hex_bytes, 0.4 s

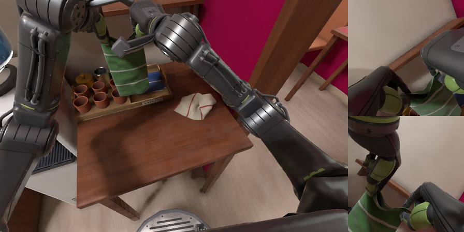R -104 222 466, -34 73 59, -33 -68 66, 0, tips 15 40 123, 17 54 124, 7 45 63, -10 43 56, -22 42 51. L -184 224 437, -1 93 36, 26 35 -90, 0, tips 13 -39 123, 17 -52 124, 7 -45 63, -10 -43 56, -22 -42 51. Base. Head -8 52. Camera 535, 0 79 61, 100 0 0

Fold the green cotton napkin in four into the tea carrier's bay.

80E80580B800800800FFF8008008008008008008008008008008008008008008007F17F680A8098057FFFFF8008008008008008008008008008008008008008008007F380A7FB800800
